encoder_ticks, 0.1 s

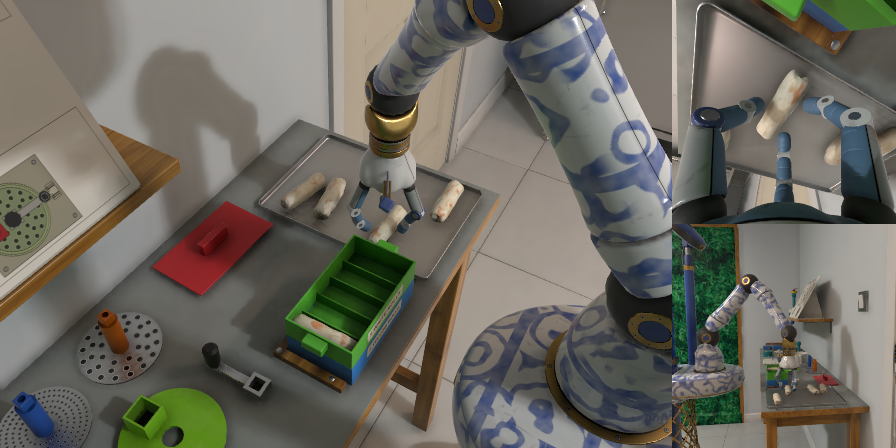R joints 1 34 -25 114 22 37 -37, 451 -154 36, 0 -1 -100, 100 -6 0, 50, tips 0 -33 147, 28 17 146, -29 17 146. Torso joints 523. Base. Camera 143 491 754, 37 -59 -72, -85 -52 -1
2060,2430,1767,3346,2299,2467,1629,50,0,-33,147,28,17,146,-29,17,146,523,0,0,2048

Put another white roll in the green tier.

2058,2451,1764,3347,2325,2450,1608,50,0,-33,147,28,17,146,-29,17,146,523,0,0,2048
